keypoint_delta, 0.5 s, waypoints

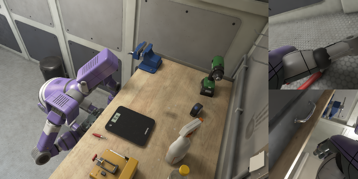R -197 967 644, 17 -83 -54, 52 -38 76, 96, tips 15 -13 123, 21 105 125, 4 106 125, -13 107 122. L -139 1663 1167, 5 99 -14, 34 -15 -93, 93, tips 122 -9 45, 23 -116 119, 5 -119 124, -12 -116 118. Camera 1693, 5 72 69, 100 -6 0

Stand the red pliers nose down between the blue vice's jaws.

R500500500t500500500i500501500m500499500r500499500 L455474494532511545533485539t500501500i500502501m500500500r499500500
